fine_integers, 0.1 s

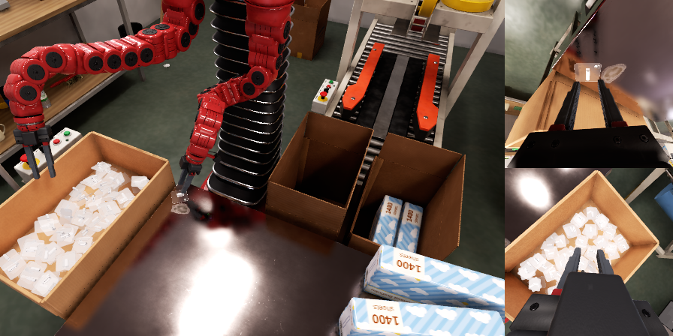R 824 -218 1026, 40 21 -89, 64 -76 11, 30. L 558 38 806, 33 -30 -90, 67 74 0, 33. Camera 1112 584 1731, -60 -28 -75, -43 90 0
82447,-21798,102623,-28045,-10745,-7159,2954,55774,3806,80625,9747,25209,-2293,3267

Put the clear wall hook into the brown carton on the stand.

82448,-21800,102621,-28041,-10745,-7151,2954,56325,3302,77616,10069,25401,-2258,3267
